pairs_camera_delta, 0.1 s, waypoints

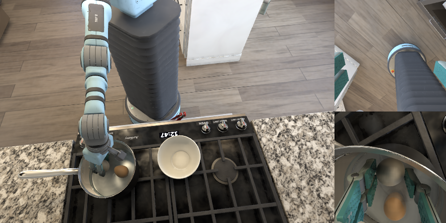R -224 183 649, -17 63 76, 34 -69 64, 41. L 406 -423 746, 3 48 87, -63 69 -36, 120. Camera 905, -3 -48 -87

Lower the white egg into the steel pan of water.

R: position x=+0 y=+2 z=+3 rotation rx=-0.1 ry=+0.0 rz=-0.1 grip=-1 | L: position x=-1 y=+0 z=+0
